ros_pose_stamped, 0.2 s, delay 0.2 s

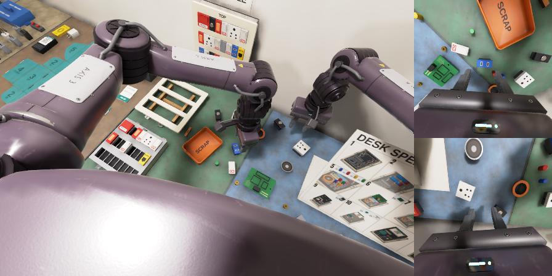R 567 -188 94, 0 1 -100, 6 100 1, 38. L 446 -2 89, 0 0 -100, 87 49 0, 56. Base. Camera 118 17 714, 44 14 -89, 30 -95 0
right_pose: {position: {x: 0.5670, y: -0.1876, z: 0.0942}, orientation: {x: -0.032, y: -0.999, z: -0.003, w: 0.001}}
right_gripper: {position: 0.0376}
left_pose: {position: {x: 0.4459, y: -0.0018, z: 0.0894}, orientation: {x: -0.507, y: -0.862, z: 0.000, w: 0.001}}
left_gripper: {position: 0.0556}
base: {forward: 0.0000, left: 0.0000, turn_left: 0.000}

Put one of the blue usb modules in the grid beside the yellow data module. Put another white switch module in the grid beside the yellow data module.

right_pose: {position: {x: 0.5686, y: -0.1862, z: 0.0941}, orientation: {x: -0.023, y: -1.000, z: -0.005, w: -0.003}}
left_pose: {position: {x: 0.4457, y: 0.0011, z: 0.0827}, orientation: {x: -0.507, y: -0.862, z: 0.001, w: 0.001}}
base: {forward: -0.0001, left: -0.0002, turn_left: 0.000}
